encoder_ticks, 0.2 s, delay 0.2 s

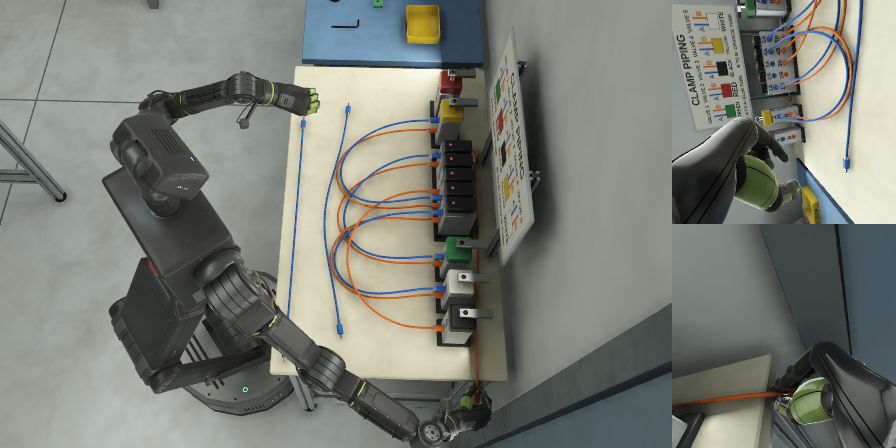R joints 17 34 61 43 66 -60 -17, 437 -659 -9, 68 50 -54, 59 -81 0, 0, tips 15 38 124, 24 48 125, 6 48 125, -10 41 57, -21 41 52. L joints 23 44 -20 125 39 -62 -45, 518 219 187, 74 27 -62, -34 94 1, 13, tips 15 -27 124, 15 -67 125, 6 -43 74, -9 -40 66, -22 -39 59. Torso joints 451. Base. Camera -2 -682 1607, 23 35 -91, 82 -57 -1
2239,2440,2743,2539,2801,1367,1853,0,15,38,124,24,48,125,6,48,125,-10,41,57,-21,41,52,2311,2554,1818,3469,2487,1337,1536,13,15,-27,124,15,-67,125,6,-43,74,-9,-40,66,-22,-39,59,451,0,0,2048

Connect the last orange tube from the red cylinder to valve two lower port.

2217,2421,2735,2630,2777,1368,1900,0,16,52,120,22,42,122,5,44,122,-11,42,56,-21,42,51,2310,2555,1818,3470,2487,1337,1537,14,15,-27,124,15,-67,125,6,-44,73,-10,-39,65,-21,-39,59,451,0,0,2048
